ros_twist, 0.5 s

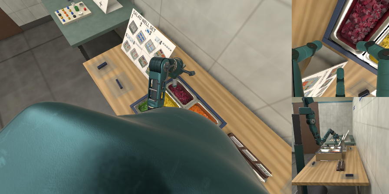R 501 88 176, 25 -8 -96, -86 43 -26, 79, tips 0 -51 152, 40 23 153, -40 23 153. Base. Camera 82 29 782, 35 20 -91, 49 -87 0

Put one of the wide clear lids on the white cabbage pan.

twist: {linear: {x: -0.041, y: 0.227, z: -0.021}, angular: {x: 0.15, y: 0.14, z: -0.04}}
gripper: {position: 0.044}
thumb: {thumb_x: 0.000, thumb_y: 0.039, thumb_z: 0.000}
index: {index_x: -0.020, index_y: -0.011, index_z: 0.000}
middle: {middle_x: 0.019, middle_y: -0.011, middle_z: 0.000}
cmd_vel: {linear: {x: 0.000, y: 0.000}, angular: {z: 0.000}}
